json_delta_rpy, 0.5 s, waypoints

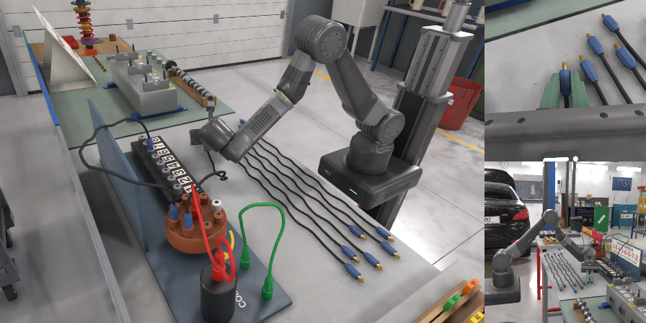R 588 -282 19, -25 -80 -55, -95 30 0, 14. Base. Camera 1021 575 590, -47 -68 -57, -84 53 6

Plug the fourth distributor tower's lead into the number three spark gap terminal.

{"arm": {"position": {"x": 17.7, "y": 34.9, "z": 61.3}, "rotation": {"roll": 21.8, "pitch": -7.5, "yaw": -16.3}, "grip": 0.00}, "base": {"forward": 0.0, "left": 0.2, "turn_left": 0.0}}
